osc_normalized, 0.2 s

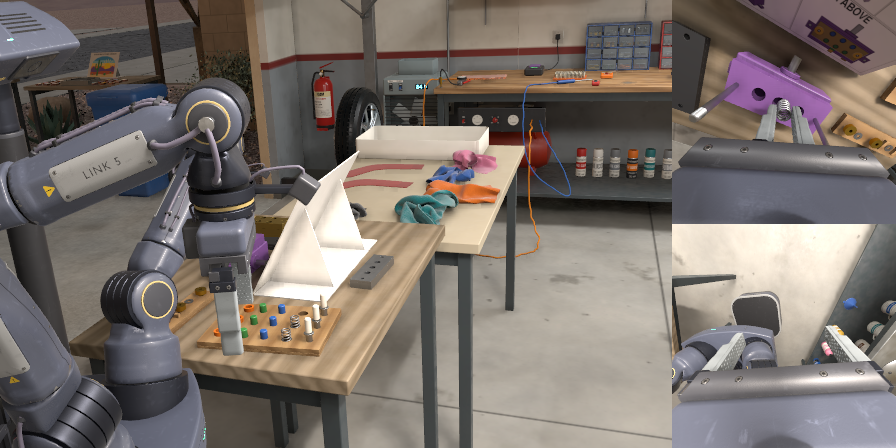R 320 -306 378, 0 0 -100, 0 -100 0, 110. L 181 740 123, 0 -1 -100, 0 -100 1, 20. Base. Camera 432 -1011 723, 0 94 -33, 100 -3 -6

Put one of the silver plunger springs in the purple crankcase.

[0.000, 0.000, 0.000, 0.000, 0.000, 0.000, -1.00, -0.019, 0.043, -0.037, 0.000, 0.000, 0.000, 1.00, 0.000, 0.000, 0.000]
